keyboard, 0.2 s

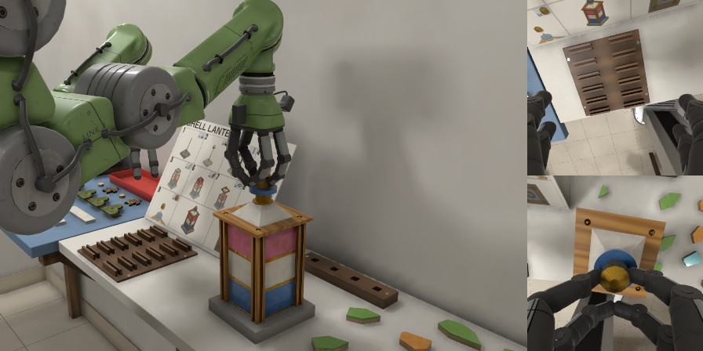R -10 288 886, 0 100 -1, 76 0 -65, 21, tips 18 -19 146, 18 19 146, -18 4 141, -18 -6 141. L -276 338 1139, 0 100 0, 46 0 -89, 126, tips 18 74 147, 18 -74 147, -18 -74 147, -18 74 147. Base. Camera 561, 0 30 95, 100 -1 0

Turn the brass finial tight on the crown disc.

R> a2 w2 e8 x15 thumb 0 -5 5 index 0 7 9 middle 0 8 11 ring 0 -9 10
